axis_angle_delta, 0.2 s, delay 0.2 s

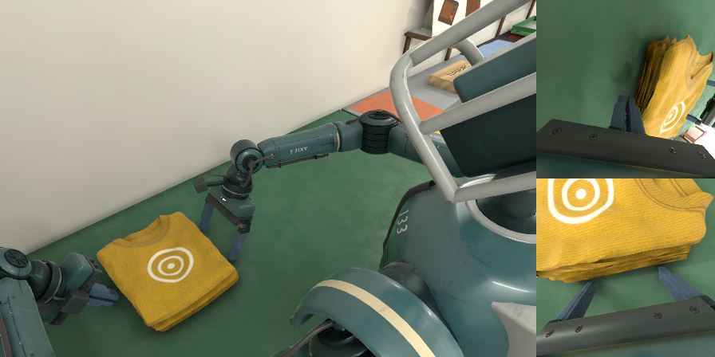R 489 137 20, 0 45 -89, 100 0 0, 109. L 487 388 36, 3 -54 -84, 3 -84 54, 4. Base. Camera -24 410 638, 61 -50 -62, -65 -76 -1

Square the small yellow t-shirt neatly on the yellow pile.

right position: -0.1 0.5 -0.1
left gripper: 0.7
